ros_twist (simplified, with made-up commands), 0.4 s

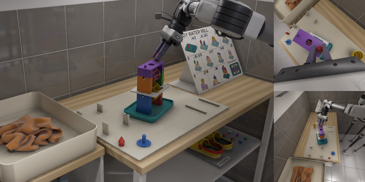R 725 160 226, 33 43 -84, 78 -62 0, 21. Base. Camera 27 1183 590, 57 -73 -38, -78 -62 2

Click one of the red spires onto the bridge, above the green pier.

twist: {linear: {x: 0.000, y: 0.000, z: -0.019}, angular: {x: 0.00, y: 0.00, z: 0.00}}
gripper: {position: 0.000}
cmd_vel: {linear: {x: 0.000, y: 0.000}, angular: {z: 0.000}}
